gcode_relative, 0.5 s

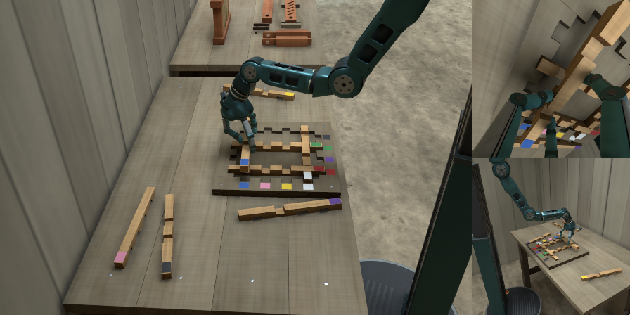R 526 26 62, -13 -4 -99, -93 -35 13, 69, tips 0 -5 149, 54 31 155, -54 31 155. Base. Camera 7 1119 890, 36 -72 -60, -91 -42 -4

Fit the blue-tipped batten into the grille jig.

G91 G1 X-0.1 Y-0.3 Z-5.7 A-0.3 B-0.4 C-0.5 S54.7
